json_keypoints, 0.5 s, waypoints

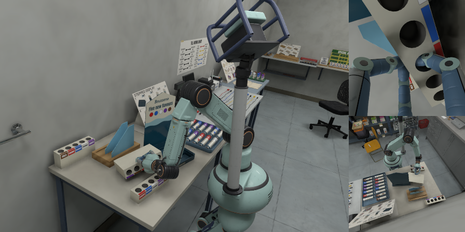R 365 265 101, 83 -43 -36, 9 74 -67, 7, tips 0 -12 140, 14 8 142, -7 -2 138. Base. Camera -245 1163 853, 41 -81 -41, -86 -49 11
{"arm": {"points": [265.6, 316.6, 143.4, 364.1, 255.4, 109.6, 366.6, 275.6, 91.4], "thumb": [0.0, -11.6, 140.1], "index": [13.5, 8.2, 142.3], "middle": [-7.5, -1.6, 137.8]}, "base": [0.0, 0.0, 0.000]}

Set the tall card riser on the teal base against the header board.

{"arm": {"points": [258.6, 316.2, 131.5, 360.8, 255.9, 108.4, 364.5, 276.6, 88.7], "thumb": [0.0, -15.4, 143.5], "index": [10.4, 2.8, 140.9], "middle": [-10.2, 10.2, 143.7]}, "base": [-0.4, -0.5, 0.000]}
